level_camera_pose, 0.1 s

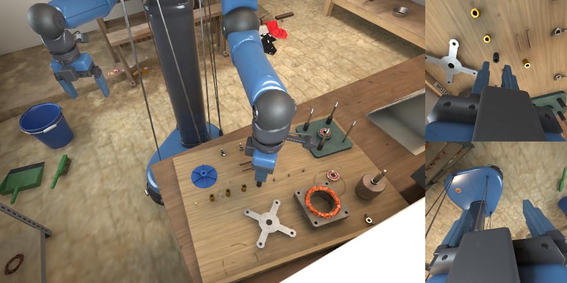R -415 476 586, 0 100 0, -100 0 -3, 94. L 94 547 324, 0 100 0, 28 0 96, 26. Base. Camera 635, -5 79 62, 100 6 0
R396619396500600500400500497094 L524637331500600500528500596026 B500500500

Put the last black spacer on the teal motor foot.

L524638331500600500528500596026
